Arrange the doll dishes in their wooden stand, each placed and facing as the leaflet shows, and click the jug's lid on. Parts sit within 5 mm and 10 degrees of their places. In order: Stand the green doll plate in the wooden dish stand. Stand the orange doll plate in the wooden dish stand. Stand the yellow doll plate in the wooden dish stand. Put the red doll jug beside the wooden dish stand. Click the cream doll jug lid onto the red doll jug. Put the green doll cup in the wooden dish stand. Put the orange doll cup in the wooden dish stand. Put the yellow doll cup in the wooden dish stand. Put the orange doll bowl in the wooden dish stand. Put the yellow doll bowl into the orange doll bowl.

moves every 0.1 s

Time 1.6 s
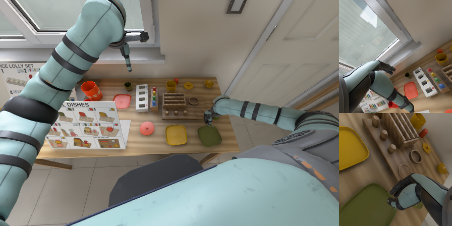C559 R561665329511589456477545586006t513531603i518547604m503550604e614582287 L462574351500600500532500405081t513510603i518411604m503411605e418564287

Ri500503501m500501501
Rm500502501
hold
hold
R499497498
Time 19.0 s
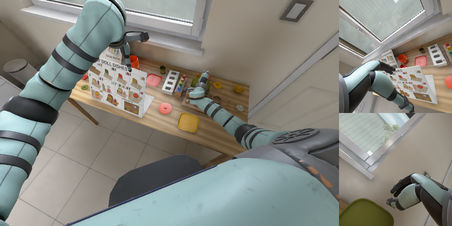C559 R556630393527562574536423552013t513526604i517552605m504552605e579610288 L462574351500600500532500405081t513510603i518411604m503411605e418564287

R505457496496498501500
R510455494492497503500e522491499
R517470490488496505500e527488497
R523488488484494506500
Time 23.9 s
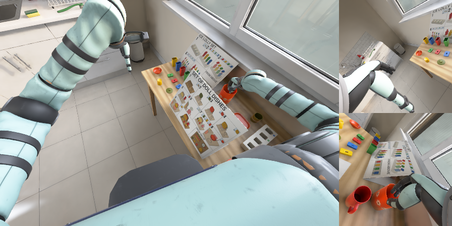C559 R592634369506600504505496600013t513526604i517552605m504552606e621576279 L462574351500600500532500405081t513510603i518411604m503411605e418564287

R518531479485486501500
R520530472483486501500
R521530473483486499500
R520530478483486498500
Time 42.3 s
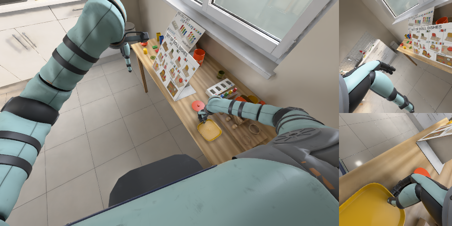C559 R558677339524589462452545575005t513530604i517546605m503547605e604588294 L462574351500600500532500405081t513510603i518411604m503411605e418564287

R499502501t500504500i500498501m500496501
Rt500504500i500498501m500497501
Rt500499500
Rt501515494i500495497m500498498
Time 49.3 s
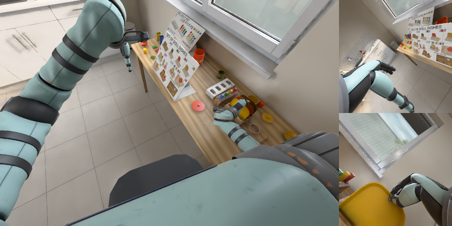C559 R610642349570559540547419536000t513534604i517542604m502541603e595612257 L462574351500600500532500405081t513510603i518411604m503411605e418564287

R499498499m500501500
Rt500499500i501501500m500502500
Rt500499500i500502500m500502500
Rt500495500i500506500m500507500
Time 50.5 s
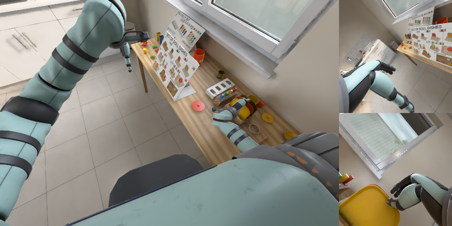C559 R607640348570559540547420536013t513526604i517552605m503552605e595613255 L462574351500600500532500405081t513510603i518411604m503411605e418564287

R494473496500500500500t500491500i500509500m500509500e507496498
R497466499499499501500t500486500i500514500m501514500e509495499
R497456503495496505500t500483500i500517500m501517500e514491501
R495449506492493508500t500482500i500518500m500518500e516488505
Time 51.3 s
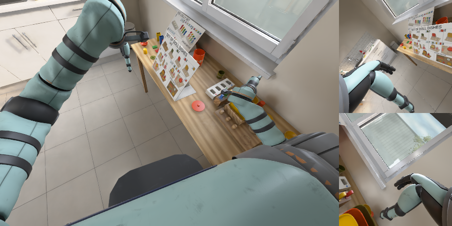C559 R601610352546582533552444565067t513499604i517579605m504579605e606604259 L462574351500600500532500405081t513510603i518411604m503411605e418564287

R498493505482484510500
R500497503482484510500
R502501500483484509500
R503504499485486507500e518479502
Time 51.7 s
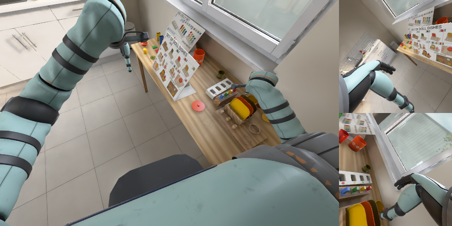C559 R601609354529594520542469585068t513499604i517580605m504580605e612597262 L462574351500600500532500405081t513510603i518411604m503411605e418564287

R503504498489489505500
R502503498492492503500
R501501498
hold
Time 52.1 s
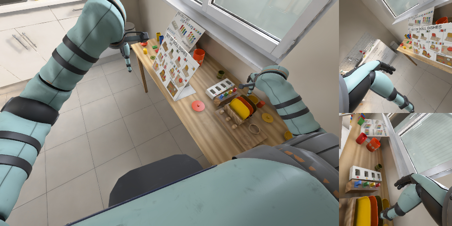C559 R602612353521597509529485595068t513499604i517580605m504580605e616592262 L462574351500600500532500405081t513510603i518411604m503411605e418564287

hold
R500499498500500500500
B504500500
B513500500
B522500500
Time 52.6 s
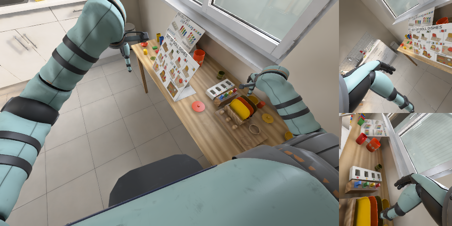C559 R602612354521597509529485595068t513499604i517580605m504580605e616592264 L462574351500600500532500405081t513510603i518411604m503411605e417565289

B530500500
R497500504 B538501499
B545501499
B551500500
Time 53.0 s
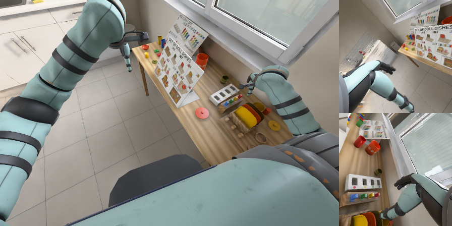C559 R602612354521597509529485595068t513499604i517580605m504580605e616592263 L462574351500600500532500405081t513510603i518411604m503411605e417565287

B557500500
B561501500
B563501499
B565500499
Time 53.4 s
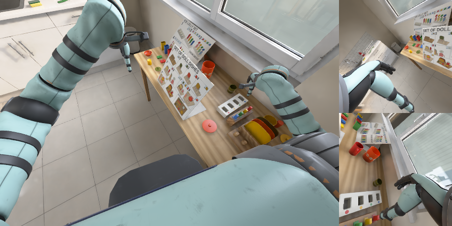C559 R602612353521597509529485595068t513499604i517580605m504580605e616592262 L462574351500600500532500405081t513510603i518411604m503411605e417565287

B566501500
B566501500
B563500499
B559500499
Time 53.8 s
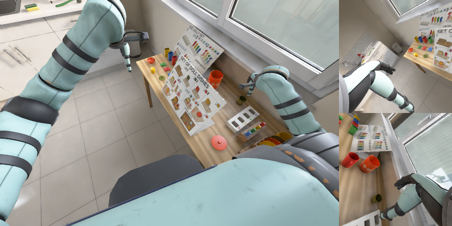C559 R602612353521597509529485595068t513499604i517580605m504580605e616592265 L462574351500600500532500405081t513510603i518411604m503411605e417564290

B555501500
R500497497 B550501500
B543501500
B536500500
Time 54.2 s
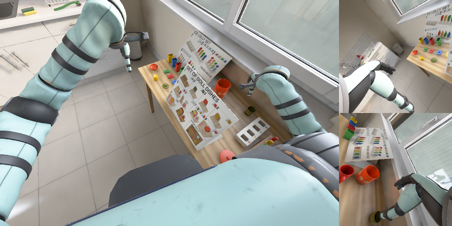C559 R602612352521597508529486595068t513499604i517580605m504580605e617592260 L462574350500600500532500405081t513510603i518411604m503411605e418564285

B528500500
B519500500
B509500500
hold
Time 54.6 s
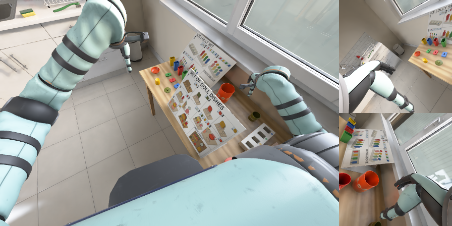C560 R602612352521597508529486595068t513499604i517580605m504580605e617592259 L462574350500600499532499405081t513510603i518411604m503411605e418564285

hold
hold
hold
hold
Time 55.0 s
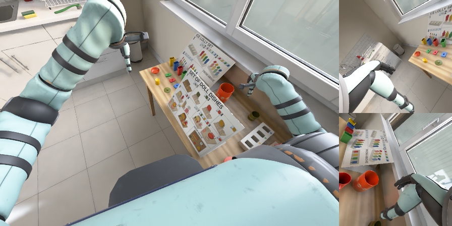C559 R602612353521597509529485595068t513499604i517580605m504580605e616592263 L462574351500600500532500405081t513510603i518411604m503411605e417565287

hold
hold
hold
R498498500500495500500
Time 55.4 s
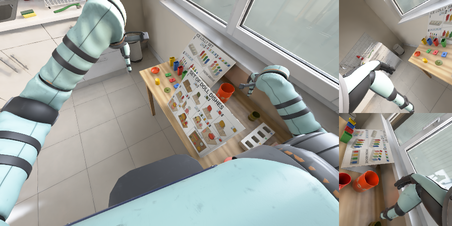C559 R602612353521597509529485595068t513499604i517580605m504580605e617592262 L462574351500600500532500405081t513510603i518411604m503411605e418564286

R496500504499488500500
R495505507499482500500
R494510509499478500500
R492514509498475500500
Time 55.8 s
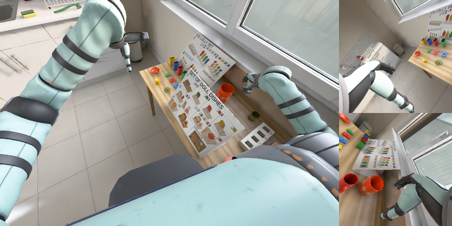C559 R600615357519598512504487599068t513499604i517580605m504580605e619588261 L462574351500600500532500405081t513510603i518411604m503411605e418564287

R491515510498473500500
R490516510499473499500
R489517510500473498500
R485519509502474497500
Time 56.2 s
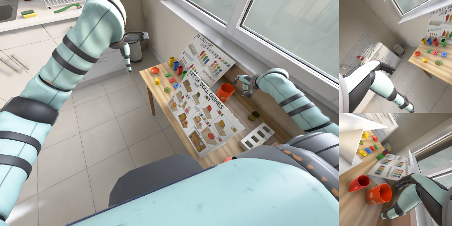C559 R595623362515598516464491593068t513499604i517580605m504580605e621584264 L462574351500600500532500405081t513510603i518411604m503411605e418564287

R481522508503475496500
R479522508503474495500e493506515
R479523508502474495500e491507517
R480523508501475495500
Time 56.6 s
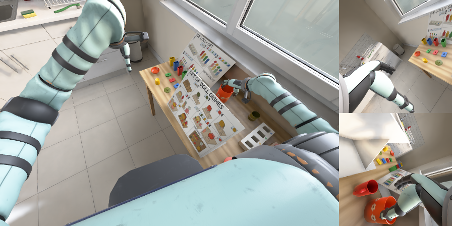C559 R587634366514596525431492572068t513499604i517580605m504580605e619585270 L462574351500600500532500405081t513510603i518411604m503411605e418564287

R480522508501475494500
R481522507501476494500
R483521506501478495500
R487518504501483496500
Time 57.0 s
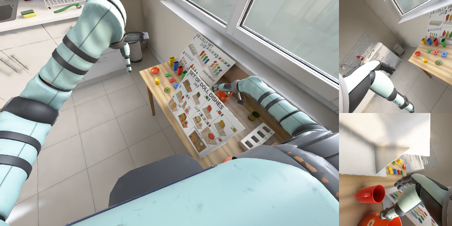C559 R579645370512594531410498543068t513499604i517580605m504580605e613589279 L462574351500600500532500405081t513510603i518411604m503411605e418564286

R491514502500489497500
R495507500500495499500
R499501499
hold
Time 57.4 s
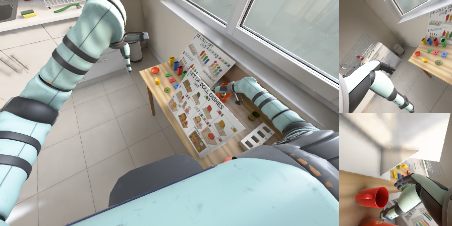C559 R577649371511594532406500533068t513499604i517580605m504580605e610592282 L462574351500600500532500405081t513510603i518411604m503411605e418564286

hold
hold
R498508499500498499500
R498518499t500501500i500499500m500499500
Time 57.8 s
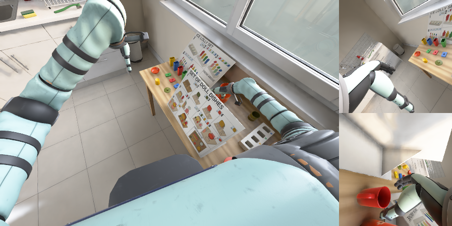C559 R577652371511594532405500532068t513499604i517579605m504580605e609592283 L462574351500600500532500405081t513510603i518411604m503411605e418564287

R498520499500498500500
R498518499t500503500i500497500m500497500
R499515498t500505500i500496500m500498500
R499512498t500502500i500498500
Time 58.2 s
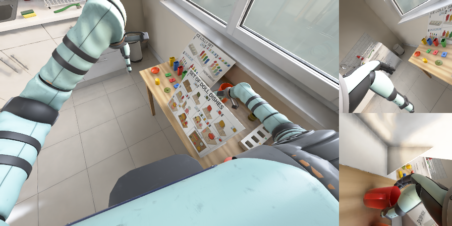C559 R576661371510594532405500530061t513503604i517576605m504577605e604597283 L462574351500600500532500405081t513510603i518411604m503411605e418564286

R500506499501500499500
R499501499t500499500
hold
Rt500503500i500497500m500497500
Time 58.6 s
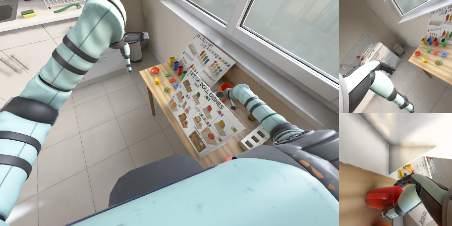C559 R576662371511594533405500530062t513502605i517576605m504577605e603598283 L462574351500600500532500405081t513510603i518411604m503411605e418564286

Rt500508500i500491500m500491500
Rt500504500i500497500m500494500
Rt500506500i500496500m500498500
Rt500512499i500492500m500497500
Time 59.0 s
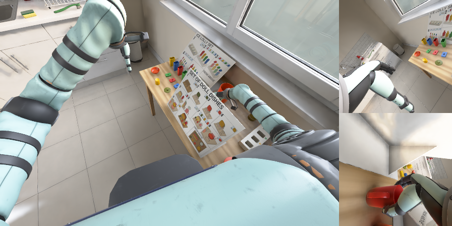C559 R576662371511594533405500530050t513509605i517570605m504571605e603598283 L462574351500600500532500405081t513510603i518411604m503411605e418564286

Rt501519498i500488499m500495500
Ri500488499
Rt501518497i500486498m500494499
hold
Rm500494499
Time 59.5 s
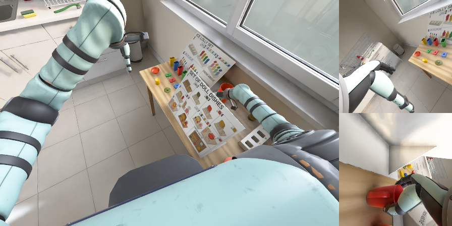C559 R576662371511594533405500530046t512511604i518569605m504569605e603598283 L462574351500600500532500405081t513510603i518411604m503411605e418564286

Rt502518497
R500496499
R500488499
R500478498500501501500
R500469498
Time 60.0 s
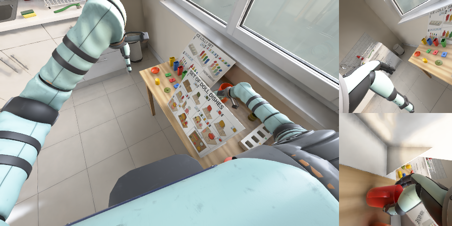C559 R576657371511594533405500531045t513511604i518569605m503569605e606596283 L462574351500600500532500405081t513510603i518411604m503411605e418564286

R500463499
R499454500
R499446499
R499442498
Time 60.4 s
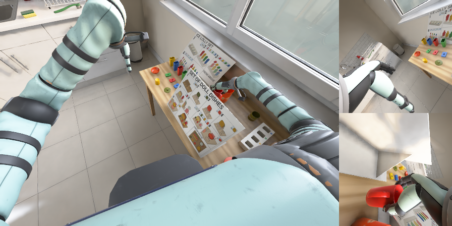C559 R576638371511594533405500531045t513511604i518569605m503569605e614586282 L462574351500600500532500405081t513510603i518411604m503411605e418564286

R498442499500500499500
R497448499501500498500
R496456498501500498500
R494473499502500495500e503487505
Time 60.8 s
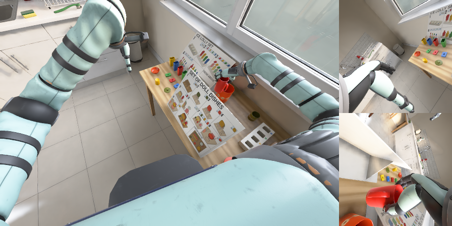C559 R575616371513593534405502532045t513511604i518569605m503569605e620572284 L462574351500600500532500405081t513510603i518411604m503411605e418565286

R492488499502499493500
hold
R498498499
hold
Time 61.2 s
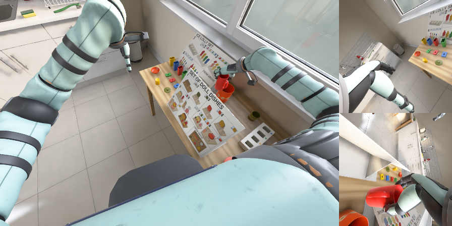C559 R574614371519592536405508531045t513511604i518569605m503569605e620571285 L462574351500600500532500405081t513510603i518411604m503411605e418564286

hold
hold
B493499497
B481498492
R501496495501499500500 B469497487
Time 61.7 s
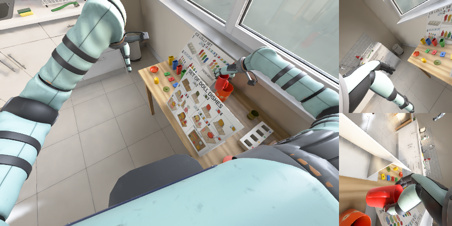C560 R574614370519592535405508531045t513511604i518569605m503569605e621571282 L462575350500600499532499405081t513510603i518411604m503411605e419564284

R503495492 B458496482
R502496493501500500500 B448496478
B442495476
B439495474
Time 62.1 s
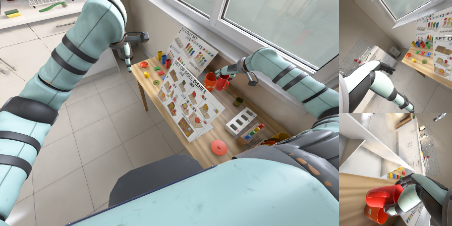C559 R574613370519591536405508530045t513511604i518569605m503569605e620571284 L462574350500600500532500405081t513510603i518411604m503411605e417564286

B439495474
R498499501 B443495476
B449495479
B458496482
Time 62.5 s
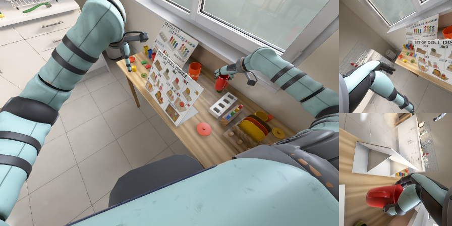C559 R573613372519591536405507530045t513511604i518569605m503569605e619571286 L462574351500600500532500405081t513510603i518411604m503411605e417565288

B469497487
B482499492
B492499496
B491496496
